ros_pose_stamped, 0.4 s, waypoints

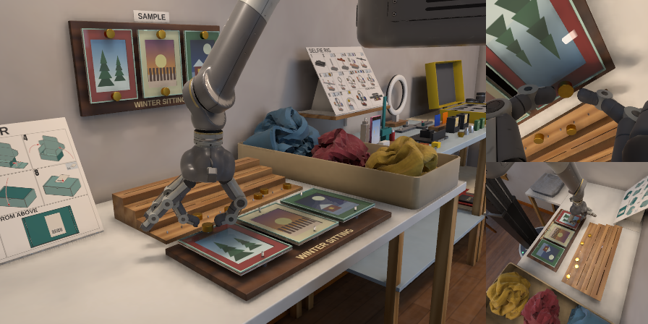R 509 5 52, 6 3 -100, 79 60 7, 30, tips 0 -28 158, 30 124 158, 0 25 160, -30 124 157. Camera 16 666 401, 50 -83 -25, -86 -51 -3
pose: {position: {x: 0.5091, y: 0.0048, z: 0.0525}, orientation: {x: 0.444, y: 0.896, z: 0.029, w: 0.020}}
gripper: {position: 0.0301}
thumb: {thumb_x: 0.0000, thumb_y: -0.0281, thumb_z: 0.1578}
index: {index_x: 0.0303, index_y: 0.1238, index_z: 0.1576}
middle: {middle_x: 0.0000, middle_y: 0.0253, middle_z: 0.1603}
ring: {ring_x: -0.0303, ring_y: 0.1237, ring_z: 0.1575}

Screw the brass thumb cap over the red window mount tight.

pose: {position: {x: 0.5211, y: 0.0213, z: 0.0582}, orientation: {x: 0.444, y: 0.895, z: 0.036, w: 0.019}}
thumb: {thumb_x: 0.0000, thumb_y: -0.0280, thumb_z: 0.1579}
index: {index_x: 0.0303, index_y: 0.1241, index_z: 0.1573}
middle: {middle_x: 0.0000, middle_y: 0.0261, middle_z: 0.1602}
ring: {ring_x: -0.0303, ring_y: 0.1238, ring_z: 0.1570}
